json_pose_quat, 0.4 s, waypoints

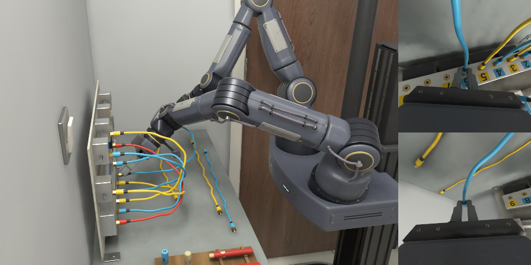R 478 -307 130, 59 -34 -74, 52 86 2, 11. L 655 -67 84, 71 25 -66, -1 94 34, 11. Base. Camera 617 1055 727, -15 -89 -42, -99 17 0
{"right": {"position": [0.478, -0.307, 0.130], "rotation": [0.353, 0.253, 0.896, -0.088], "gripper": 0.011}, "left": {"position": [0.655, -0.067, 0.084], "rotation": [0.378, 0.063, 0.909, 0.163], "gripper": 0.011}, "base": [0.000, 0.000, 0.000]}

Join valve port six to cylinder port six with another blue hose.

{"right": {"position": [0.477, -0.307, 0.130], "gripper": 0.000}, "left": {"position": [0.676, -0.064, 0.085], "rotation": [0.391, 0.059, 0.904, 0.166], "gripper": 0.000}, "base": [-0.001, 0.000, 0.000]}
